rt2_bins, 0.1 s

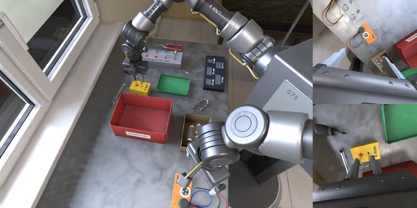R 436 -575 91, 0 0 -100, -73 69 0, 33. L 457 -17 259, 0 0 -100, 0 -100 0, 110. Camera 623 72 846, -22 -51 -83, -90 44 -4

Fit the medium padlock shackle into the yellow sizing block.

0 128 128 128 128 128 128 255 128 128 128 128 128 128 0
